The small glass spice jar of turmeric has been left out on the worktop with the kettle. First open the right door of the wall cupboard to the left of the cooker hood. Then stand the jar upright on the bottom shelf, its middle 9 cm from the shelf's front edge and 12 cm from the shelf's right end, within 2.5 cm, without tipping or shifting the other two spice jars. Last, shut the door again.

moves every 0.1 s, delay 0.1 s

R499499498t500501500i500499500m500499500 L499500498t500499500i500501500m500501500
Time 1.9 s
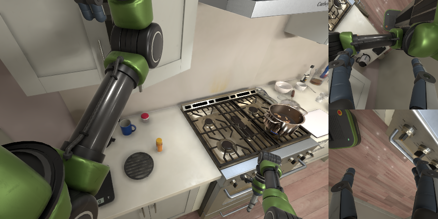C542 R609723328500600500544500590126t500425646i512574647m488574647e581637270 L464514297500600500456500410126t500575645i512426647m488426647e482537343

R500499498501501500500t500509500i500491500m500491500 L499503502500501501500t500491500i500509500m500509500
R501499499502501500500t500512500i500488500m500488500 L499509507499502503500t500488500i500512500m500512500
R503499499504503500500t500511500i500489500m500489500 L499520516497505505500t500489500i500511500m500511500
R504500500506504500500t500510499i500490499m500490499 L499531526496508508500t500489500i500511500m500511500
R505499499508505501500t500511500i500489500m500489500 L498543534494511511500t500489500i500511500m500511500
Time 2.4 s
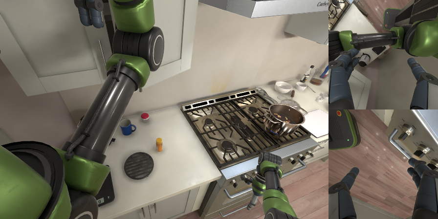C542 R610723328500600502545499589109t500436646i512562647m488562647e581638270 L463516299498600499454498411109t500564646i512437647m488437647e483540344

R506499499510507501500t500511500i500489500m500489500 L498553540493513514500t500489500i500511500m500511500
R506496499512508501500t500512500i500488500m500488500 L497560541492515515500t500489500i500510500m500510500
R505495498514509501500t500511500i500489500m500489500 L496564539492517516500t500497500i500503500m500503500
R503492498515509502500t500511500i500489500m500489500 L495565536491519516500t500488500i500509500m500509500
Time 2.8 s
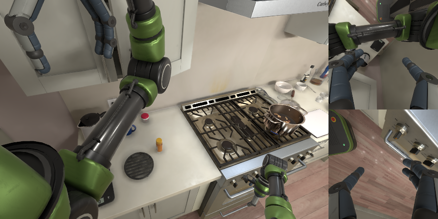C542 R612723328500599511551491586083t500449646i512549647m488549647e581642263 L463530311484599493445485418084t500551646i512450647m488450647e488561347

R501489497516509502500t500511500i500488500m500488500 L494565532491519516500t500498500i500502500m500502500
R499485497516508503500t500512500i500488500m500488500 L493563529490520516500t500489499i500508500m500508500
R496482497516508503500t500512500i500488500m500488500 L493561526490520516500t500503500i500499500m500499500
R493479497516507503500t500505499i500497499m500497499 L492559523490520515500
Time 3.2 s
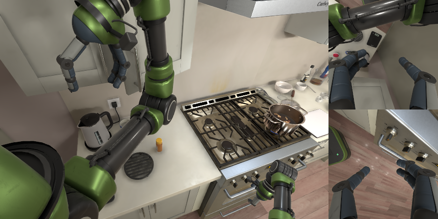C542 R612720328500596527559479578056t500463646i512536647m488536647e578650254 L461550322466593488434467433072t500544646i512455647m488455647e492589343

R490477497516507504500t500512497i500490498m500490498 L492557521490520515500t500505500
R487474498516507504500t500504499i500497499m500497499 L491554519490520514500
R484471498516506505500t500510498i500492499m500492499 L491551518490520514500
R481468499517505506500t500497501i500501501m500501501 L490549517490520514500
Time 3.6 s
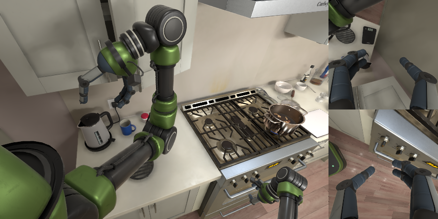C542 R610714328499590543566468568036t500474644i512527646m488527646e574655244 L458568329449585487428449452075t500547646i512454647m488454647e493614333

R478466500517504506500 L490547517489521514500
R475464501517503507500 L490544516489521514500
R472462502516502507500 L490542516489521513500
R470461503516501508500 L491540517489521513500
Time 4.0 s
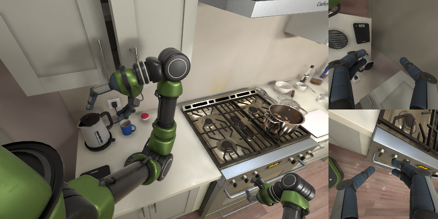C542 R604703329496581558571461559038t500472645i512527646m488527646e569659236 L455583335434575490429434474075t500547646i512454647m488454647e489633320

R468461504515500508500 L491539518489521513500
R467461505515499509500 L492537518489521513500
R466462505514498509500 L493536519489521513500
R465462506513497509500 L495535519489521513500
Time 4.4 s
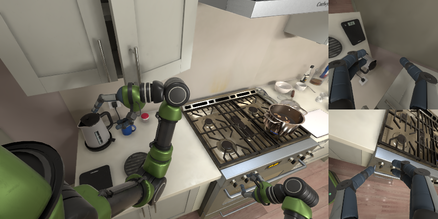C542 R595691331491571570575458552039t500471645i512527647m488527647e565661230 L452595341423564498436423498075t500547646i512454647m488454647e482647306

R465463507512496509500 L496534521489521512500
R464464507512496510500 L497534522489521512500
R464464508511495510500 L498533523489522512500
R463465508511495510500 L500534524489522512500
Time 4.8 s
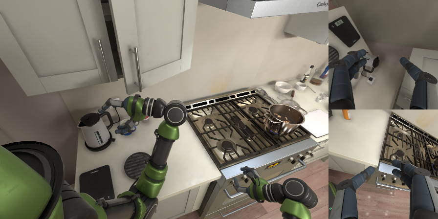C542 R584680334482559578577459549039t500471645i512527647m488527647e562662228 L451605348416553508449416521075t500547646i512454647m488454647e475655293

R463465509510495510500 L501534524489522512500
R463466509510494510500 L503534525489522511500
R463466509509494510500 L504534526490522511500
R463466509509494510500 L506535527490523511500
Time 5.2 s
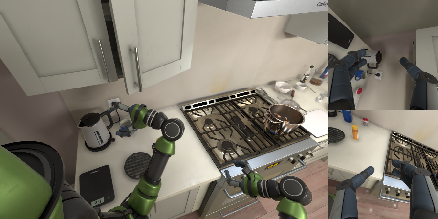C542 R573669337473548583579462548039t500471645i512527647m488527647e561662227 L451615356413544522468414541075t500547646i512454647m488454647e467661281

R463466510508494510500 L508536527490523511500
R462466510508493511500 L509537527490523511500
R462467510507493511500 L510537527490523511500
R462467511507493511500 L512538528490523511500
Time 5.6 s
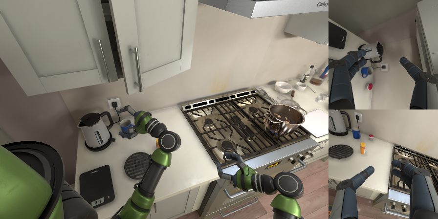C542 R561659340463538585579466550039t500471645i512527647m488527647e560662229 L453626365415536539489417555076t500547646i512454647m488454647e461663272

R462467511507493510500 L513538527490523510500
R462467511507493510500 L515539527491523510500
R462467511506493510500 L516539526491524510500
R462466511506494510500 L516539525492524511500
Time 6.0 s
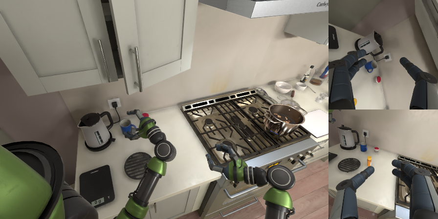C542 R549648344453527584579471554039t500471645i512527647m488527647e560661232 L457637374422532554513424563076t500547646i512454647m488454647e456664264

R462466512505494510500 L517538524492524511500
R462467511505494510500 L518538523493524511500
R463467512505494510500 L518538522493524511500
R463466512505494510500 L519538521493524511500
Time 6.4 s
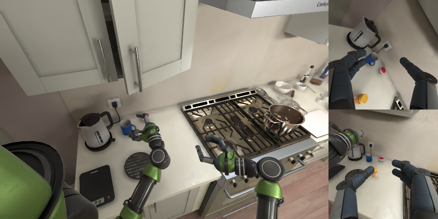C542 R538638348445517582578476557039t500471645i512527647m488527647e560660237 L463649383434529570538432563076t500547646i512454647m488454647e452664259

R463466511505494510500 L519537519493524511500
R463465511504495510500 L519535518494524512500
R464465511504495510500 L518534516495524512500
R464465510504496510500 L517534513496524512500
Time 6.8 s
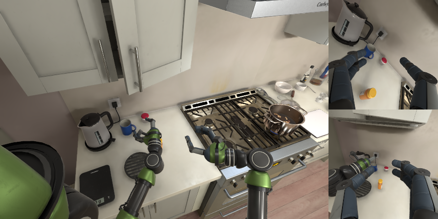C542 R526628352439507579577481561039t500471645i512527647m488527647e558659242 L469661390450527582560443555076t500547646i512454647m488454647e451664256

R464465510504496509500 L517533511496524512500
R464464510504497509500 L516532509496524513500
R464463509504497509500 L516532507496524513500
R465463509504497509500 L514532504496524513500
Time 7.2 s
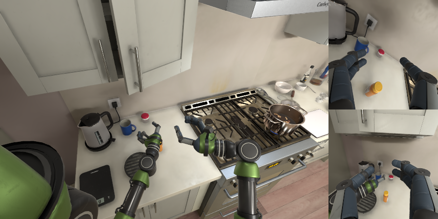C542 R515617355436498577576486563039t500471645i512527647m488527647e556657248 L475671395468525591579454540076t500547646i512454647m488454647e451664254

R465463508504497509500 L513532502497524513500
R466462508504498508500 L511531499497524513500
R467461507504499508500 L509531496497524513500
R467460506504499508500 L507531493497524513500
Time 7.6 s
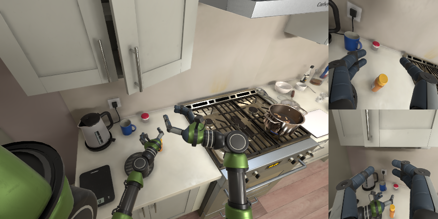C542 R504605359434489574575491565039t500471645i512527647m488527647e553654254 L480681396488526596593468520076t500547646i512454647m488454647e452664255

R468460505504500509500 L505531491497524513500
R469459504505500509500 L503532488496523513500
R470458503505501509500 L501532485496523513500
R472458502505501508500 L498532482495524513500
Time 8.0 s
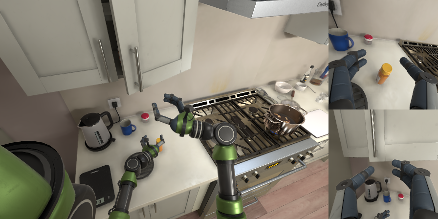C542 R494593361435480573576495565039t500471645i512527647m488527647e549651259 L482691394509528596598482497076t500547646i512454647m488454647e453664256

R475460501505502508500 L496532479495524513500
R479464500504502507500 L493530477495523511500
R483469500504502506500 L492528476495521510500
R487475499503501505500 L492523478495517508500
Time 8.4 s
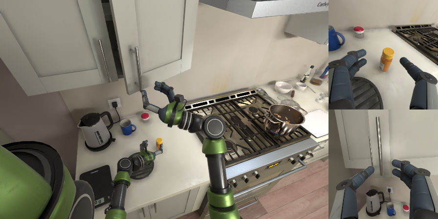C542 R486581362438471573577498564039t500471645i512527647m488527647e545648264 L482701389528535590596494473076t500547646i512454647m488454647e454664259

R490481498 L493517481496513506500
R494486498502501503500 L495511487497509504500
hold
L499502496
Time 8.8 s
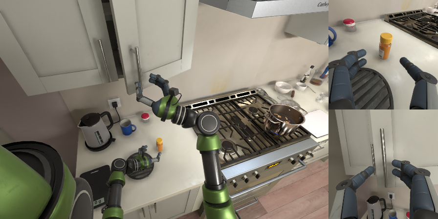C542 R482574362440467573578500563039t500471645i512527647m488527647e542646266 L480708383539541583591499458076t500547646i512454647m488454647e454664260

R501498497500500500500
hold
hold
hold
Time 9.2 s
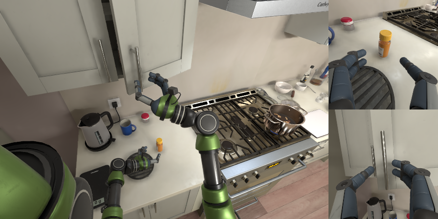C542 R482573362441466573578500563039t500471645i512527647m488527647e542646266 L479708382540542581590500456076t500547646i512454647m488454647e453664261

hold
hold
R501498497 L501498498
hold
hold
R501499497 L501498498
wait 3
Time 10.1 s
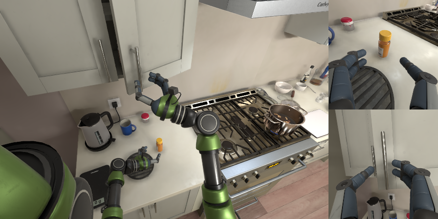C542 R482573362441466573578500563039t500471645i512527647m488527647e542646266 L479708382540542581590500456076t500547646i512454647m488454647e453664261

R498497502i500499500m500499500 L504502505t500495500i500504500m500504500
R494495507t500504499i500496499m500496499 L508506513
R489492515t500502500i500498500m500498500 L514513525t500495500i500505500m500505500
R485490521t500504500i500497500m500497500 L519518534t500496500i500505500m500505500
R483489524500499500500t500510497i500492498m500492498 L521520539t500494499
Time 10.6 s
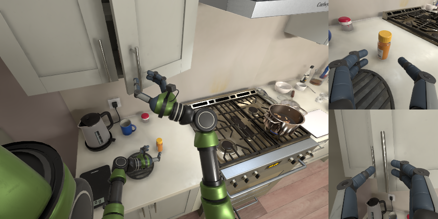C542 R480572365441466573578500563035t500473645i512525646m488525646e541644268 L482710387540542581590500456067t500542646i512458647m488458647e453664265

R484489523t500503500i500496500m500496500 L521519538t500497500
R487490518t500502501i500496500m500496500 L518515531t500495500i500505500m500505500
R490492513t500500502i500498501m500498501 L514511522t500495501i500505500m500505500
R494494506t500502501i500497501m500497501 L509506512t500495500i500505500m500505500
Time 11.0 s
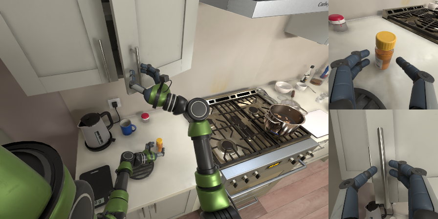C542 R475569372440466573577500563025t500478645i512520646m488520646e538639273 L488717397540542581590500456057t500537645i512463647m488463647e453662277

Rt500504501i500496501m500496501 L505502505t500495500i500505500m500505500
Rt500504500i500496500m500496500 Lt500495500i500505500m500505500
Rt500505500i500495500m500495500 Lt500495500i500506500m500506500
Rt500505500i500494500m500494500 Lt500495500i500506500m500506500
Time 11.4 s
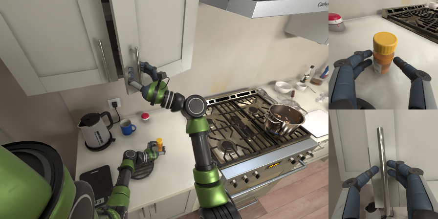C542 R474568374440466573577500563017t500482646i512516647m488516647e537637275 L489718400540542581590500456045t500531646i512468647m488468647e453661282

Rt500505500i500495500m500495500 Lt500495500i500506500m500506500
Rt500505500i500495500m500495500 Lt500495500i500506500m500506500
Rt500505500i500494500m500494500 Lt500494498i500505498m500505498
Rt500505500i500495500m500495500 Lt500485495i500511497m500511497
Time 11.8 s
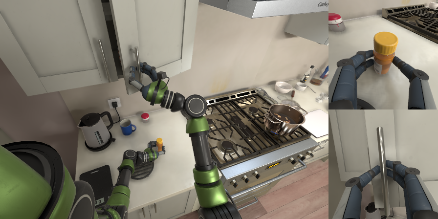C542 R474568374440466573577500563005t500488645i512510647m488510647e537637275 L490718400540542581590500456038t500528646i512473647m488473647e453661282

Rt500505500i500494500m500494500 L501498499t500477491i500518494m500517494
R505499495500498500500i500498499m500498499 L501491499t500476491i500519494m500518494
R510499490501496500500t500509496i500492497m500492497 L501482499i500520494m500520494
R519499484501493500500t500517491i500486493m500486493 L501467500
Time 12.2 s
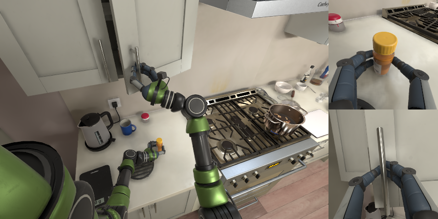C542 R475568373440466572577500564000t500493645i512505647m488505646e537637275 L490717400540542581590500456036t500526645i512473647m488473647e453661282

R527499477501490500500t500521487i500482491m500482491 L502454500
R537499471500488500500t500514492i500488494m500488494 L504440500500497500500
R546499467500487500500t500509495i500492496m500492496 L507430500500494500500
R555499465500488500500t500511494i500491495m500491495 L510425501500489500500
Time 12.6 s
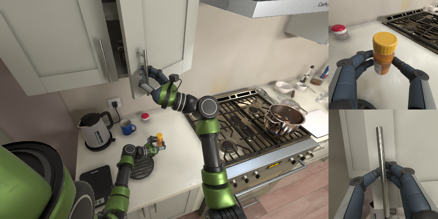C542 R482568367433466566570500571000t500497643i512501645m488501645e542638275 L490704401539543582590500457035t500526645i512473647m488473647e454662278

R562499465500489500500t500513493i500489495m500489495 L511423502501486500500
R566499468500490500500t500516491i500487493m500487493 L513423503501483500500
R569499472500490500500t500518490i500486493m500486493 L514422503501482500500
R571499477500490500500 L516422504501480499500
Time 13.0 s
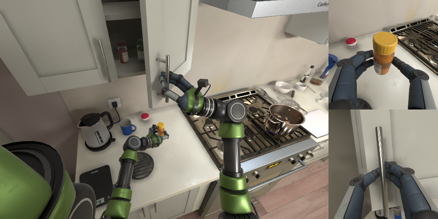C542 R500568357426466558561500579000t500497643i512501645m488501645e551642272 L493681402526543586596500471035t500526645i512473647m488473647e454663273

R573499482500491501500t500517490i500486492 L516422504501478499500
R574499487501491501500m500486492 L516422504501477499500
R574499492501492501500 L515422503501477499500
R574499497501492500500t500514492i500488494m500488494 L513421503501476499500
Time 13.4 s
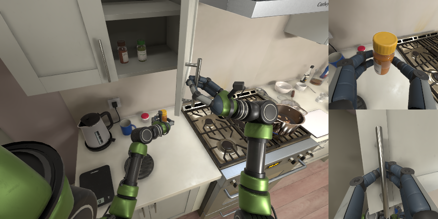C542 R522568352421466550553500585000t500498643i512501645m488501645e562641272 L497658404506543590600501493035t500526645i512473647m488473647e457663275

R573499502500492500500t500508496i500493497m500493497 L511422502501476499500
R570499507500494500500t500502499i500498499m500498499 L509422502501476500500
R565499510500496500500t500497501i500502501m500502501 L508422501500476500500
R555499511 L507421501500477500500
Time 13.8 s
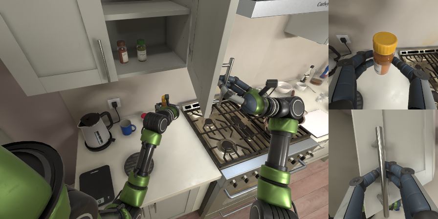C542 R543568353417466544547500588000t500496643i512502646m488502646e573636275 L500634405484542589599500517035t500526645i512473647m488473647e463660285

R545499511500500500500i500501500 L506421500500478499500
R533498509500501500500m500501500 L504421499501480499500
R524498506500502500500 L503421499501482500500
R513498503 L502421499500485500500
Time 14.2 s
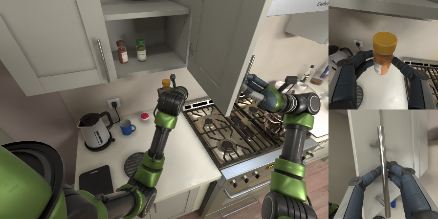C542 R557568356417466543546500589000t500495644i512503646m488503646e581629278 L501610406465542583592500539035t500526645i512473647m488473647e475652300

R506499501 L502423499500488500500
L501428499500492500500
L500436498
L499449498
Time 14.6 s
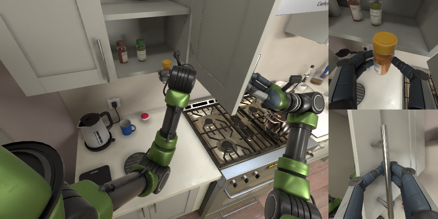C542 R560568357417466544547500588000t500495644i512504646m488503646e582628278 L502588406455542578587500550035t500526645i512473647m488473647e487639313

L499462498
Ri500499500 L499477498
hold
L500494499
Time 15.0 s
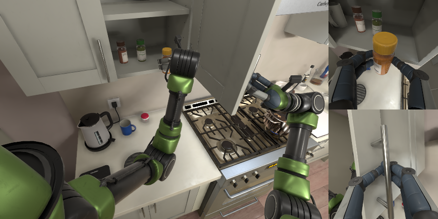C542 R560568357417466544547500588000t500495644i512503646m488503646e582628278 L502576406454542578586500551035t500526645i512473647m488473647e492630320

hold
Rm500499500
R500499498 L499499498
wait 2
R499499498
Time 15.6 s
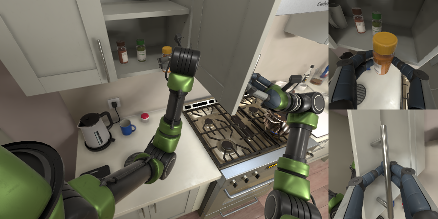C542 R560568357417466544547500588000t500495644i512503646m488503646e583628278 L502576406454542578586500551035t500526645i512473647m488473647e492629321

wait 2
L497499505
Ri500499500 L494499514
L489499528
L484499541
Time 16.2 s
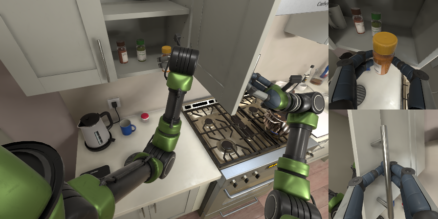C542 R560568357417466544547500588000t500495644i512503646m488503646e582628278 L501576408454542578586500551035t500526645i512473647m488473647e491629322

L480500553
Rt500501500i500498499 L477499561
L477500562
R499499498 L478500558
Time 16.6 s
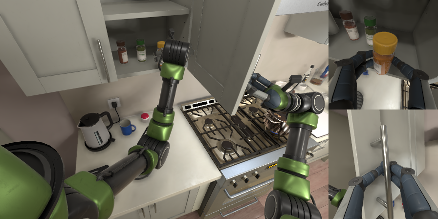C542 R560568357417466544547500588000t500495644i512503646m488503646e583628278 L496576424454542578586500551035t500526645i512473647m488473647e487625328

R499499498 L483502546
L487504533
L492507519501500500500
L496509509
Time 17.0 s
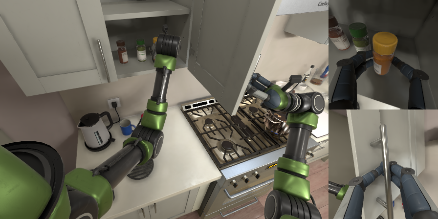C542 R560568357417466544547500588000t500495644i512503646m488503646e583628278 L490577439454542578586500551035t500526645i512473647m488473647e482619334

L498508503
L500505500t500483495i500515496m500515496
Lt500494499i500505499m500505499
Lt500501500i500499500m500499500
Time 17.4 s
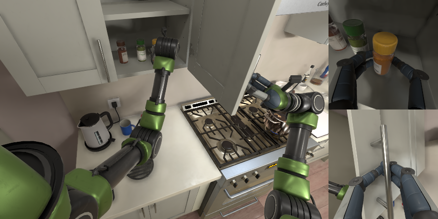C542 R560568357417466544547500588000t500495644i512503646m488503646e583628278 L489580441453542578586500551036t500526645i512473647m488473647e480620334

Lt500502500i500498500m500498500
Lt500503500i500497500m500497500
Lt500503500i500496500m500496500
Lt500507500i500494500m500494500
hold
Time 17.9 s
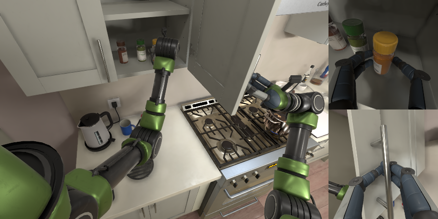C542 R560568357417466544547500588000t500495644i512503646m488503646e583628278 L490580441453542578586500551043t500529645i512470647m488470647e480620334

Li500497500
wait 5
L499498498
hold
hold
L503498491
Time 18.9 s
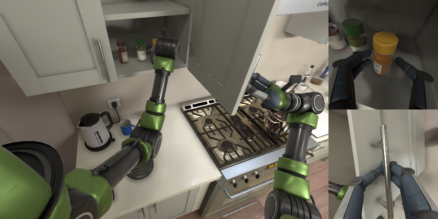C542 R560568357417466544547500588000t500495644i512503646m488503646e583628278 L490580441453542578586500551053t500535645i512465647m488465647e480620334

L508497482
L515496468
L520495454
L520496440
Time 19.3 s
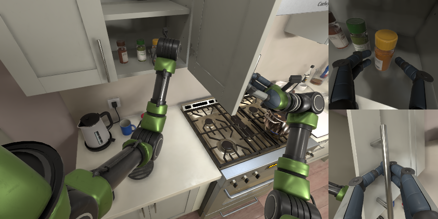C542 R560568357417466544547500588000t500495644i512503646m488503646e583628278 L491579437454542578586500551053t500535645i512465647m488465647e482622332

L518499430500501500500
L510509427500502500500
L500521429499504500500
L487538442499506500500
